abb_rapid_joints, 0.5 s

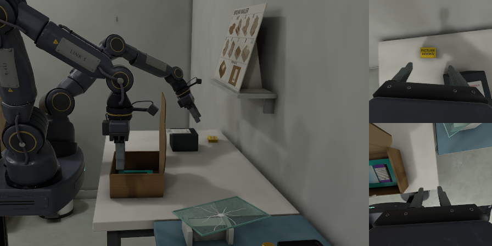R joints -6 0 -12 122 -24 59 7, 326 -288 153, 0 0 -100, 0 -100 0, 35. L joints 28 40 -1 64 5 42 -46, 635 481 112, 51 -7 -86, -16 -99 -2, 92. Torso joints 469. Base. Camera 388 -1319 496, 10 97 -22, 99 -10 3
T_ROB_R: MoveAbsJ [-5.6,-0.4,-11.5,121.6,-23.7,58.7,6.6], vmax, fine, tool0;
T_ROB_R: g_MoveTo 35.5;
T_ROB_L: MoveAbsJ [27.6,40.5,-1.5,63.8,5.3,41.7,-46.5], vmax, fine, tool0;
T_ROB_L: g_MoveTo 92.1;
Set_torso [469.2];
Set_base [0.0,0.0,0.0];

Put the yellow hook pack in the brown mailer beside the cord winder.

T_ROB_R: MoveAbsJ [-5.6,-0.5,-11.5,121.6,-23.8,58.7,6.7], vmax, fine, tool0;
T_ROB_L: MoveAbsJ [27.6,50.5,-2.0,54.4,6.3,38.9,-43.0], vmax, fine, tool0;
